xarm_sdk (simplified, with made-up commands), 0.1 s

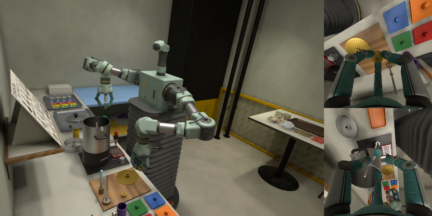R 392 -75 1096, 0 0 -100, -67 75 0, 38, tips 0 -27 146, 23 14 147, -23 14 147. L 394 364 920, -1 0 -100, -1 100 0, 19, tips 0 16 146, 15 -9 146, -16 -9 146. Base. Camera 909 1035 1573, -63 -69 -35, -77 63 12
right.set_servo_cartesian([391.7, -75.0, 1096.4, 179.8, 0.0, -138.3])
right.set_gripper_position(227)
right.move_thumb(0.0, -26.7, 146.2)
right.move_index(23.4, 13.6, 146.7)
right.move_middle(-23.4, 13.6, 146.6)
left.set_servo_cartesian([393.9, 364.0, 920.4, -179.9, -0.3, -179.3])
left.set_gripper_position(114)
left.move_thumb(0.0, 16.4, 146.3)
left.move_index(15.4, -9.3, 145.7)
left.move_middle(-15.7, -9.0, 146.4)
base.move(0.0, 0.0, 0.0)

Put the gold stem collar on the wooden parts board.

right.set_servo_cartesian([391.9, -74.9, 1096.2, 179.8, 0.0, -138.3])
right.set_gripper_position(226)
right.move_thumb(0.0, -26.8, 146.2)
right.move_index(23.3, 13.4, 146.7)
right.move_middle(-23.5, 13.8, 146.6)
left.set_servo_cartesian([392.6, 365.6, 838.3, -179.9, -0.2, -179.1])
left.set_gripper_position(24)
left.move_thumb(0.0, 3.5, 139.9)
left.move_index(-0.2, -1.8, 137.8)
left.move_middle(0.7, 1.5, 136.4)
